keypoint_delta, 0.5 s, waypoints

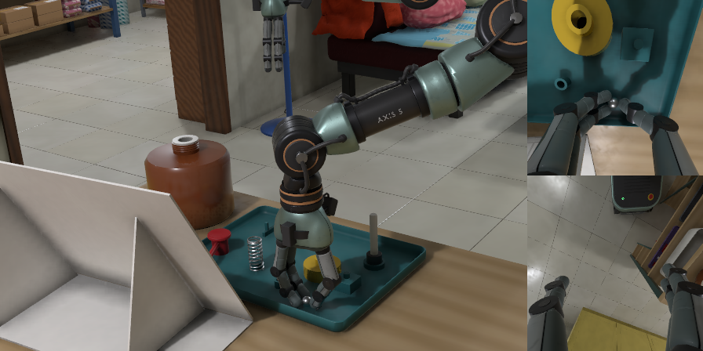R 0 445 1750, 0 100 0, -14 0 -99, 126, tips 0 -75 146, 12 74 147, -12 74 147. L 21 624 1035, 0 100 0, 79 0 -61, 10, tips 0 14 146, 12 -13 147, -12 -13 147. Base. Camera 645, -3 38 92, 100 7 0

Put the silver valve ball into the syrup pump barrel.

R500500500500500500500500500 L500500500493501505508501494t500490497i500509498m500509497 B500500500
